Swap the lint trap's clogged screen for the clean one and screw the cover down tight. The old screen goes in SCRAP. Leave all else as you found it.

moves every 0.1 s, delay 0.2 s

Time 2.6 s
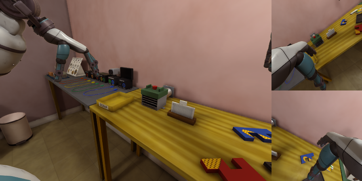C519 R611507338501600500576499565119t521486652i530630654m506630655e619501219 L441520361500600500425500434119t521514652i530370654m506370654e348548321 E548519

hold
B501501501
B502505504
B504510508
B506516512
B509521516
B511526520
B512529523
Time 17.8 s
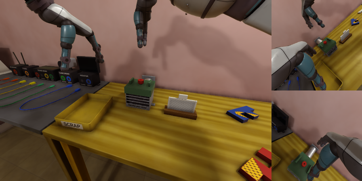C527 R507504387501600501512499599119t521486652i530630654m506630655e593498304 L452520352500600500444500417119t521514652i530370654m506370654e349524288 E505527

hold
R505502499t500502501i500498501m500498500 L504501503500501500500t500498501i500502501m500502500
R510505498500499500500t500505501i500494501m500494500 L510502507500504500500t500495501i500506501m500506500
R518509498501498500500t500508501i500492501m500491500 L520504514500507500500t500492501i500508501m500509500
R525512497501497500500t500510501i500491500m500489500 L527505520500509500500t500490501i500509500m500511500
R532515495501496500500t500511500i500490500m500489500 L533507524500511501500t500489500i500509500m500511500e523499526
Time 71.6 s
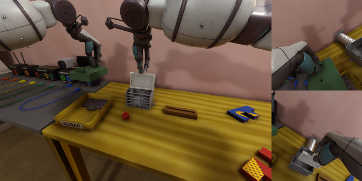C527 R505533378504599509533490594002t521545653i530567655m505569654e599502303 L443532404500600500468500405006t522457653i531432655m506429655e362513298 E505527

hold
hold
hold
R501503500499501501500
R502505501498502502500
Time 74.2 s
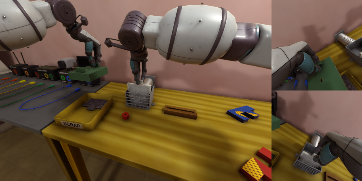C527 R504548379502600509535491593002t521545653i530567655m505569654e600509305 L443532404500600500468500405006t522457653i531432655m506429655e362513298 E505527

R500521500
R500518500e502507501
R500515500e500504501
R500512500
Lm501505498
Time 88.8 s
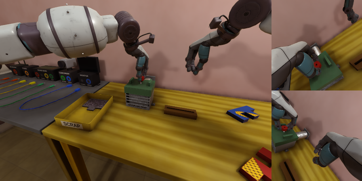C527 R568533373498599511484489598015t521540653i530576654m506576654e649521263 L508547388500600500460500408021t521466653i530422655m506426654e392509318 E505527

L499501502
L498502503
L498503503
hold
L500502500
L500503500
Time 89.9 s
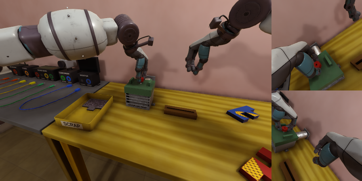C527 R568533373498599511484489598015t521540653i530576654m506576654e649521263 L507549389500600500460500408022t521466653i530422655m506426654e392510318 E505527

hold
hold
L500502500500504500500
L500503500500509500500
L500503500500514500500i499518494m500503499
L500502501500517500500
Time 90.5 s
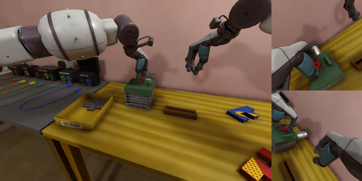C527 R568533373498599511484489598015t521540653i530576654m506576654e648521263 L507550389500600500457500410022t522466653i530422655m506427654e391512318 E505527

L500502501500519500500e495510500
L500502501500518499500
L500501501500512499500
hold
hold
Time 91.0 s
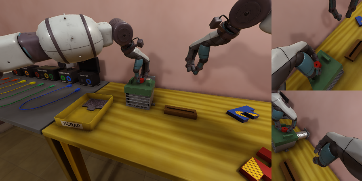C527 R568532372498599511484489598015t521540653i530576654m506576654e649521263 L507550389500600500434500425021t522466653i530422655m506427654e389516318 E505527

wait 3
Lt501489498i499509498m500501500
Lt499500500i500501500m500501500
Lt500501500i500499500m500499500
L500501500500499501500
L500501498500493501500t500500499i500499500m500498500
L501500497500486500500i500499500m500498500
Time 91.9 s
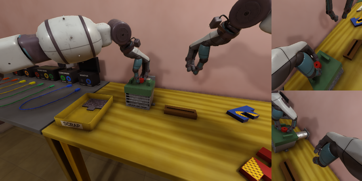C527 R568532372498599511484489598015t521540653i530576654m506576654e649521263 L507550389500600500431500428025t522469654i530421655m506427654e389517318 E505527

L502500500500482500500t500504500i500495500m500494500e503487498
L500501505500483500500t500507500i500491499m500486499
L494500514500487500500t499506500m500486499
L488501522500491500500t499502500i499496500m500492500
L494500527500493500500i499500500m500499501
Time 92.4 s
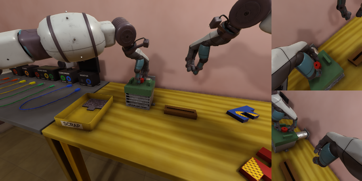C527 R568532373498599511484489598015t521540653i530576654m506576654e648521263 L507550391500600500453500412041t522474653i530412654m506413654e391512318 E505527

L505501527500494500500t500496500e519495508
L519500519500494501500t500496500i500501500e526493510
L526499508501494501500e527493510
L526500494501494501500t503497500e519494506
L521500482501494500500t506501501e511492502
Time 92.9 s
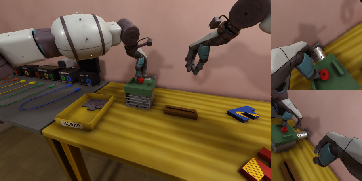C527 R568532372498599510484489598015t521540653i530576654m506576654e649521263 L510550402500600499463499407038t517471653i530412655m506412655e400511321 E505527

L509501472500494500500t506505501e498493497
L495501471500493500500t503507501e487495493
L481500478500493500500t501507501e480495490
L473500489500494500500t499505500
L472499503500494500500t498501500
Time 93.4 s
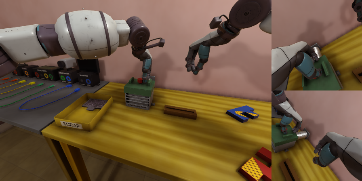C527 R568532373498599511484489598015t521540653i530576654m506576654e648521263 L513551392500600500473500404039t524472653i530412655m506412655e400508321 E505527

L476501515499494500500
L488501524499494500500t498498500
L500501528500494501500t499498500e514499506
L513501523500494501500e525496510
L523500515501494501500t501497500e529493510
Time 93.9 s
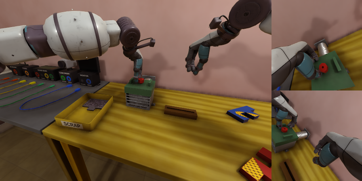C527 R568533373498599511484489598015t521540653i530576654m506576654e649521263 L503551397501600499484499401043t521475654i530412655m506412655e394509319 E505527

L528499500t503497500
L528499486501499500500
L518500475t505505501
L504501469t503509501
L487500474t501509500e481495491
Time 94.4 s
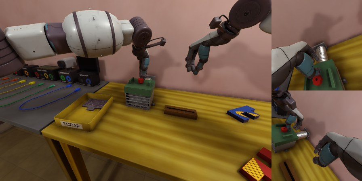C527 R568533372498599510484489598015t521540653i530576654m506576654e648521263 L513550399500600499490499401033t521466653i530412655m506412655e405506322 E505527

L476500483
L472500499t499502500
L475501512t497499500
L486500524t498497500
L499500528t498496500e511503506
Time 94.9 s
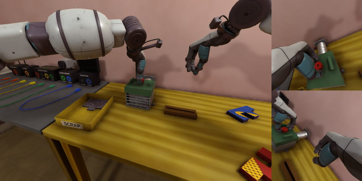C527 R568532373498599511484489598015t521540653i530576654m506576654e649521263 L505551392500600501490501400043t523476653i530412655m506412655e396506319 E505527

L514501524t500496500e521499509
L524500516t501496500e526497510
L529499501t503497500e523496508
L528500487t505500501e517495505
L517501475
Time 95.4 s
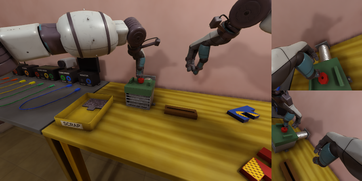C527 R568532372498599510484489598015t521540653i530576654m506576654e649521263 L508550402500600499490499401037t518469653i530412655m506412655e402507321 E505527

L504501469t503506501
L487500473t501506501
L477500482t499505500
L482500492t498502500
hold
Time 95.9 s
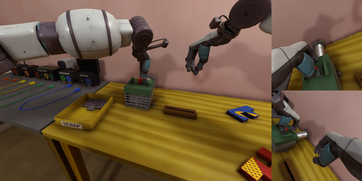C527 R568532373498599511484489598015t521540653i530576654m506576654e649521263 L509551390500600501490501401040t524473654i530412655m506412655e399506320 E505527

L501500500
Lt499499500
L500500499
hold
hold
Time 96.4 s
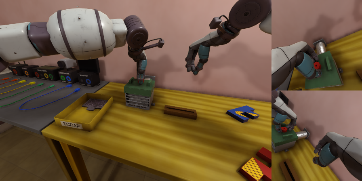C527 R568533373498599511484489598015t521540653i530576654m506576654e648521263 L507551389500600500490500401040t521473654i530412655m506412655e397507319 E505527

hold
hold
L498501501e498497498
L489501507e495498497
L480500515
L484499525
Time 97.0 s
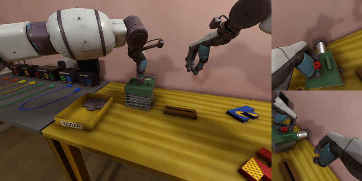C527 R568533373498599511484489598015t521540653i530576654m506576654e648521263 L506551390500600500490500401041t521473654i530412655m506412655e396506319 E505527

L496500531t500497499
L514501527
L526501517e528497511
L531499500t501500500e525494508
L529499485t503502501e518494505
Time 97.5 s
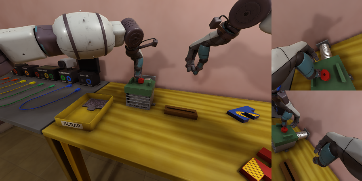C527 R568533372498599510484489598015t521540653i530576654m506576654e649521263 L507551402500600499490499401038t519470653i530412655m506412655e402508321 E505527

L517500473t503504501e502495499
L503500468t502506501e490496495
L485500473e478499491
L475500483t499501500e474499489
L470500499
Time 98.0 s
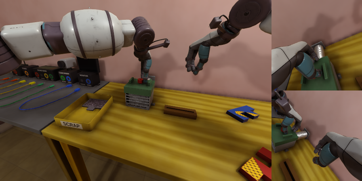C527 R568532372498599511484489598015t521540653i530576654m506576654e648521263 L513551392500600501490501401040t523472653i530412655m506412655e404506322 E505527

L473499513t498498500
L484501525
L498501530
L515501526e523499510
L526500517
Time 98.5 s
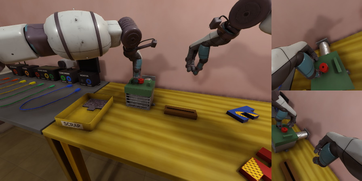C527 R568533373498599511484489598015t521540653i530576654m506576654e649521263 L502551397500600500490500401040t521472653i530412655m506412655e395508319 E505527

L531499501t503500500
L529500486t504502500
L517500473t504504501e504492499
L503500468t502506501
L485498472t500503500
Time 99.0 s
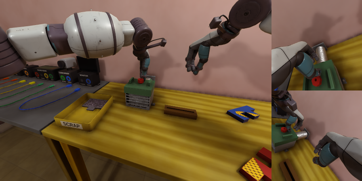C527 R568533372498599510484489598015t521540653i530576654m506576654e648521263 L514551399500600499490499401036t522469653i530412655m506412655e406507323 E505527

L474500482t499501500
L470500499t499499500
L473501514t499499500
L485501526e498503500
L498501530e512501506
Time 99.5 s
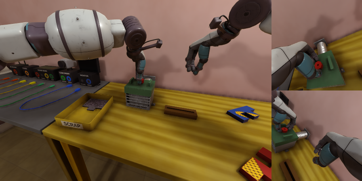C527 R568532373498599511484489598015t521540653i530576654m506576654e649521263 L504551391500600501490501401041t522474654i530412655m506412655e396507319 E505527

L515500526t500499500e523499510
L526500517e528500512
L531500501t502499500e526495509
L529500486t503500500
L518500473t503503500
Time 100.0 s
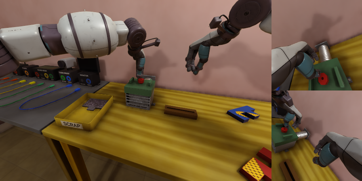C527 R568532372498599511484489598015t521540653i530576654m506576654e649521263 L508551403500600499490499401038t519470653i530412655m506412655e402508321 E505527

L503500467t502505501
L485499473
L476500481t499501500
L481501491e482499492
hold
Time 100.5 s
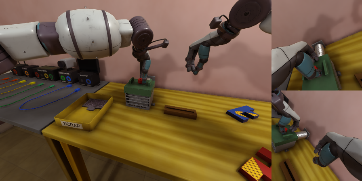C527 R568532373498599511484489598015t521540653i530576654m506576654e649521263 L510551391500600501490501401041t523473654i530412655m506412655e402506321 E505527

hold
hold
hold
hold
hold
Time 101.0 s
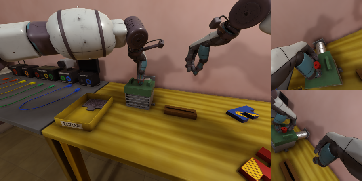C527 R568533373498599511484489598015t521540653i530576654m506576654e648521263 L507551389500600500490500401040t521472653i530412655m506412655e397506319 E505527

hold
L501500499500492500500t500497500i500504500m500504500
L501501498500486500500t500495500i500505500m500505500
L502500498500488500500i500506500m500505500
Lt500496500i500506500m500505500
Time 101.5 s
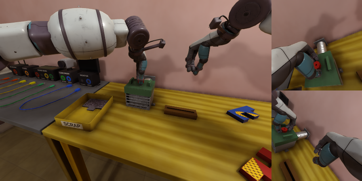C527 R568533373498599511484489598015t521540653i530576654m506576654e649521263 L507551389500600500497500400036t521471653i530414655m506414655e398506319 E505527

Lt500496500i500506500m500505500
Lt500496500i500506500m500506500
Lt500501500i500501500m500506500
Li500500499m500506500
Lt501483496i500513496m500505498
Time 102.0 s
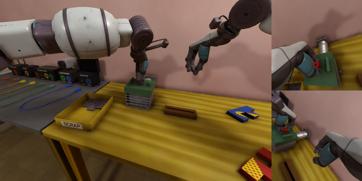C527 R568533373498599511484489598015t521540653i530576654m506576654e649521263 L508551389500600500504500400025t522467654i530420655m506422655e400504320 E505527

Lt503465489i499524492m501509495
Lt505453480i499531487m501513492
L500500500500502500500t504460484i499527489m501512494
L500500500500512500500t503468488i500523491m501509495
L499500499500524500500t503469489i500523492m501509496e482509495
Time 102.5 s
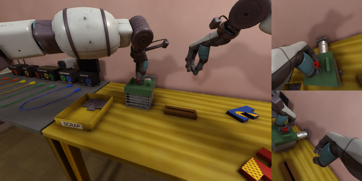C527 R568533373498599511484489598015t521540653i530576654m506576654e649521263 L508551389500600500504500400021t522464653i529422655m505424654e400504320 E505527

L499500500500535500500t503465486i499525490m501511495
L500500500500542500500t504459482i499529488m501514494e477520495
L499500500500545499500t504457481i499531487
L499499500500545499500m502515493
L500499500500544499500i496528488e495526504
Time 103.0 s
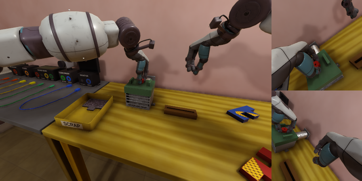C527 R568532372498599511484489598015t521540653i530576654m506576654e649521263 L508551388499600500452499412019t522463653i533424654m505423654e392510318 E505527

L499499501500543499500
L500499501500541499500
L500499501499536499500e517518512
L501499501499528499500
L501499500500515499500
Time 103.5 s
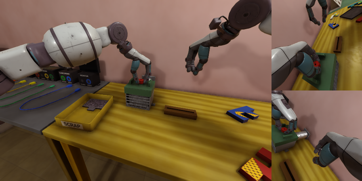C527 R568533373498599511484489598015t521540653i530576654m506576654e649521263 L507552388499600501405500469019t522463653i533424655m506423654e391524321 E505527

L501499500500505500500
hold
hold
hold
L501498500t502473491i497518494m501510496
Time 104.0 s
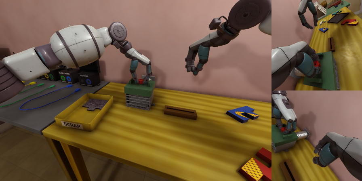C527 R568533373498599511484489598015t521540653i530576654m506576654e649521263 L507552388500600500401500487020t522463653i532424655m506423655e395527323 E505527

Lt500495499i499503499m500502499
Lt500501500i500499500m500499500
L501498500
Lt500500499m500499500
Li500499500
Lt500502499i500496499m500496499
L500500500500498500500t500505500i499491499m500492499
L500500500500490500500t499508501i498490500m501490500
L500500500500479500500t499505501i498494501m500494501
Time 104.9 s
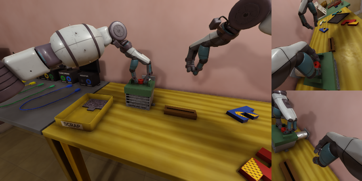C527 R568533373498599511484489598015t521540653i530576654m506576654e649521263 L507551388500600500401500487028t522468652i533420654m505419654e395527323 E505527

Re500501500 L500500500500469500500t500501500e484481489
L500500500500462500500t500499500i499499500
L501500500500458500500
L501499500500458500500
L501499500501464500500e505475496
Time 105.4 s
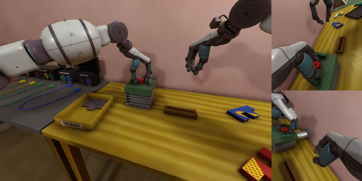C527 R568532372498599510484489598015t521540653i530576654m506576654e649521263 L507551388499600499414499449041t521473653i530412655m505411655e389520319 E505527

L500500501501472500500
L500500501501484500500i500501500
hold
hold
hold
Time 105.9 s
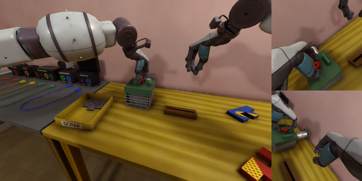C527 R568533373498599511484489598015t521540653i530576654m506576654e648521263 L508551388501600500455500411041t521472653i530412655m505411655e390511318 E505527

hold
L500500500500494501500t500498500i500502500m500503500
L500501500500489501500t500495500i500505500m500506500
L500501500500491500500t500495500i500505500m500506500
L500500500t500495500i500505500m500506500
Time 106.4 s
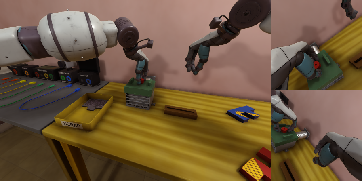C527 R568532373498599511484489598015t521540653i530576654m506576654e649521263 L508551388500600500462500407036t522471653i530414655m505414655e392509318 E505527

Lt500496500i500505500m500506500
Lt500501500i500505500m500506500
Li500505500m500506500
Lt499498499i500501499m500501499
Lt501480495i500510496m501505497
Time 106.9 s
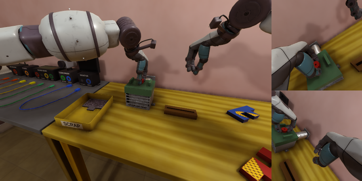C527 R568532372498599511484489598015t521540653i530576654m506576654e649521263 L508551388500600500465500406026t522469654i530421655m505423655e392509318 E505527

Lt503463488i499520492m501510495
Lt505454480i499528488m501515493
L500500500500502500500t505456481
L500499500500512500500t505456481i500529488m501516493e495502498
L500499500500523500500
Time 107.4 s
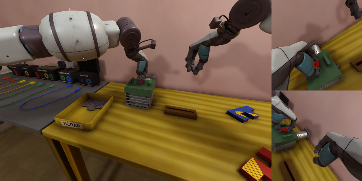C527 R568532373498599511484489598015t521540653i530576654m506576654e649521263 L508551388500600500465500406021t522464653i529422654m506423654e392509318 E505527

L500499500500533500500t504462485i498524491m501514494
L499499500500539500500i493517493m501515494
L499499501500542499500t506459482i493518492m501517492e498524505
L499499502500542499500t506457481i495522490m501518492
L499499502500538499500
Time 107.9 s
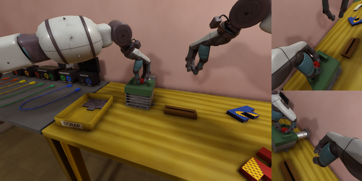C527 R568532372498599511484489598015t521540653i530576654m506576654e649521263 L508551387499600500419500441019t522464653i533426653m505423655e388518318 E505527

L500499502499533499500t505457481
L500499502499524500500i498525489m503516493e515511509
L501499502500512500500
L501499501
hold
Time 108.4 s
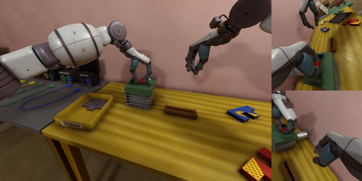C527 R568532372498599511484489598015t521540653i530576654m506576654e649521263 L507551388500600500401500487018t526463653i534425654m505424654e394526322 E505527

hold
Lt501458481
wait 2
Lt499477493i496513496m501508497
L501498500t500501500i500501500m500501500
Li501500500m500499500
Li501500500
L501499500t500499499i500499499m500499499
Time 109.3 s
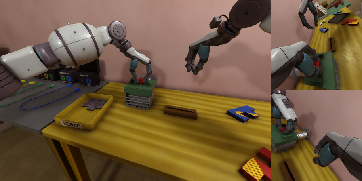C527 R568532372498599511484489598015t521540653i530576654m506576654e649521263 L507551388500600500401500487021t526465653i535425654m505423655e394526323 E505527

Lt500499500m500499500
Lt500503500i500495500m500495500
L500499500500499500500t497506500i499489501m500490500
L500500500500490500500t496508500i497488501m501491500
L500500500500480501500t496504500i496493501e488488492
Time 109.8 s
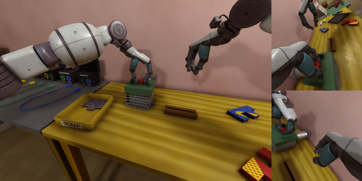C527 R568532372498599511484489598015t521540653i530576654m506576654e649521263 L507551388500600500401500487028t526468653i535421654m505419655e394526323 E505527

L500500500500470501500t498500500i498498500
L501500500500463500500i497500500
L501500500500460499500e491473489
L501500500500460500500
L500500500500466500500
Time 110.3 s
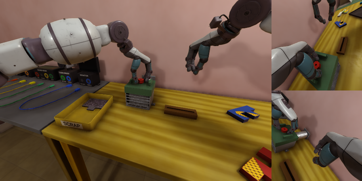C527 R568532372498599511484489598015t521540653i530576654m506576654e649521263 L508551388499600500418499443040t522473653i531412654m506412655e390519319 E505527

L500501500501473500500
L499501503501484500500
L498501505
L492500513500496501500
L487500522500493501500e502497500
